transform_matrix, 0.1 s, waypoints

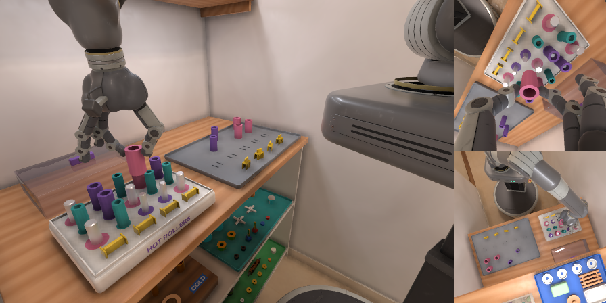R 399 463 193, 17 -7 -98, 51 86 3, 32, tips 0 -31 176, 30 95 176, 0 25 177, -30 94 176. Base. Camera -97 494 392, 79 -44 -43, -49 -87 -2
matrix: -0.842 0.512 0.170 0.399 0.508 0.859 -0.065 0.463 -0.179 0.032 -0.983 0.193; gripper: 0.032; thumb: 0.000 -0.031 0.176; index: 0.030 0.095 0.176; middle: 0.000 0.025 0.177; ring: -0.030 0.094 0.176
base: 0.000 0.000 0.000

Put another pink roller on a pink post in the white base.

matrix: -0.845 0.507 0.171 0.340 0.504 0.861 -0.062 0.546 -0.179 0.033 -0.983 0.200; gripper: 0.017; thumb: 0.000 -0.017 0.172; middle: 0.000 0.005 0.171
base: 0.001 0.000 0.001
